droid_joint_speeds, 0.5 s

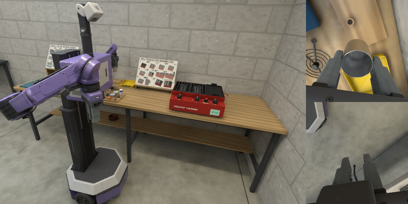R joints 124 101 85 119 -8 -162 39, 335 -459 315, 0 0 -100, 82 -58 0, 24. L joints 111 137 109 54 -73 -134 -74, -139 791 189, 1 1 -100, 56 83 1, 48. Torso joints 695. Base. Camera 683 -988 682, -18 88 -43, 98 21 4

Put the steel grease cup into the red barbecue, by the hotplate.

[0.00, 0.00, 0.00, 0.00, 0.00, 0.00, 0.00, 0.75, -0.64, 0.01, 0.21, 0.17, 0.86, -0.35, 0.05, 0.53, 0.000, 0.000, 0.000, 0.000]
